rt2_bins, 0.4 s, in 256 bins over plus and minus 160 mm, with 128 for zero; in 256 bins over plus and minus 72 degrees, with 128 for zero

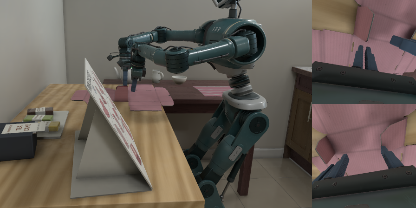R 532 -127 64, 1 20 -98, 0 -98 -20, 81. L 493 -16 62, 13 -25 -96, -1 -97 25, 7. Base. Camera 552 1415 405, -12 -95 -28, -99 11 3

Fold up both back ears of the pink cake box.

0 99 132 113 110 128 128 23 51 126 123 140 112 130 255 128 128 128
